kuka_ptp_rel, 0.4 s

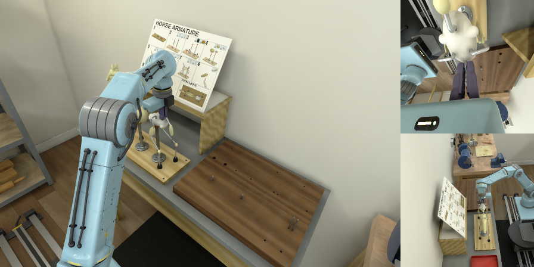R joints -27 30 0 66 -32 101 85, 561 253 228, 0 -1 -100, 100 0 0, 4. Torso joints 463. Base. Camera 65 -284 714, 64 46 -61, 62 -78 6

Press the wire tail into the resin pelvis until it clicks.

PTP_REL {A1 0.14, A2 -0.12, A3 -0.02, A4 -0.84, A5 -0.30, A6 1.22, A7 -0.69}
GRIP(0.0)
